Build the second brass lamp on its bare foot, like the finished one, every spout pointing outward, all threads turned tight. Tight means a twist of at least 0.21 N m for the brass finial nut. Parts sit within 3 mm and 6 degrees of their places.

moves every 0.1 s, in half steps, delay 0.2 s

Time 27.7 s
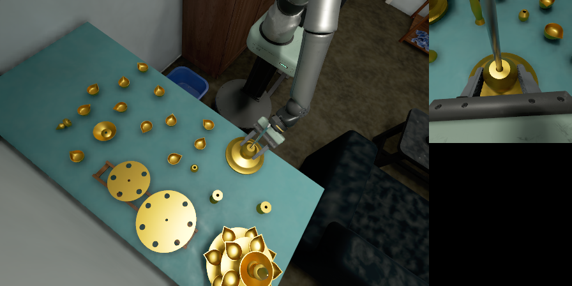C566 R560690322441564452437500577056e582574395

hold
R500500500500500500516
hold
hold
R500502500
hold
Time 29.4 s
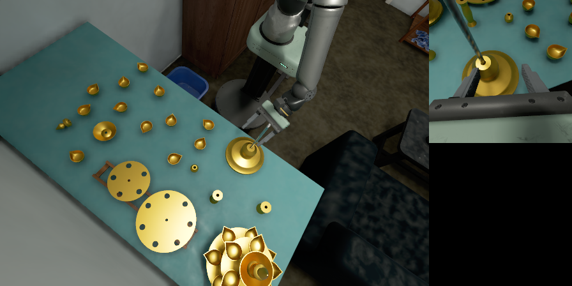C566 R560679336441567456440500580072e584564405

R444484568507514490500
R431490538507514490500
R420494508507512490500
R414500483507512490500
R412502467507512490500e452524487
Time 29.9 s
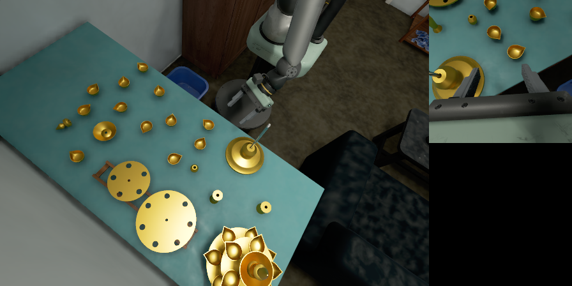C566 R544675353443576467450500587072e580554420

R421508452506512488500
R433514443504514489500
R454522427504512489500
R470530415504512489500
R478534409504512489500
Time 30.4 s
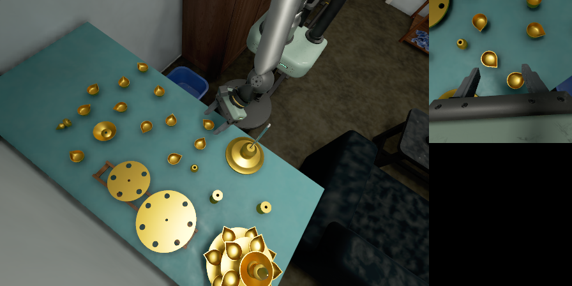C566 R523677340448583479461500592072e567561415

R484536407503512488500
R483534412501512489500
R486530420501510492500
R492522440501506494500
R494514462500504497500
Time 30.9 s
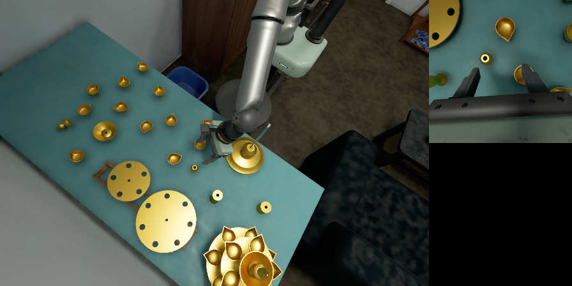C566 R517687316457589488472500596072e556583399

R495504481499502498500
hold
R500500500500500500500
hold
hold
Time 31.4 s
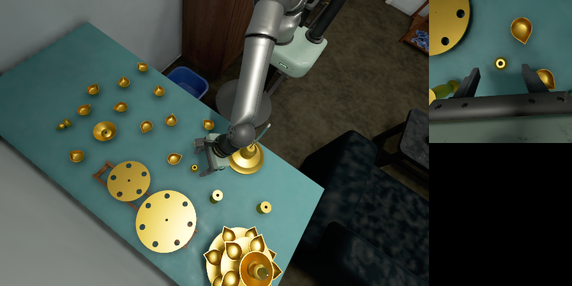C566 R516689308459590489475500597072e554593393

R497508500500500500476
R494518499
R490532497
R488538497
R488540497
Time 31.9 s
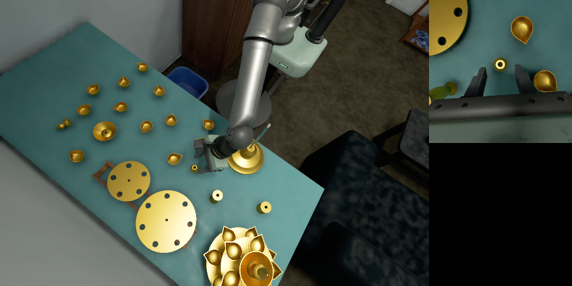C566 R515692308459591490475500597048e553595392

R489534499
R492524499
R494512499
hold
R500502500
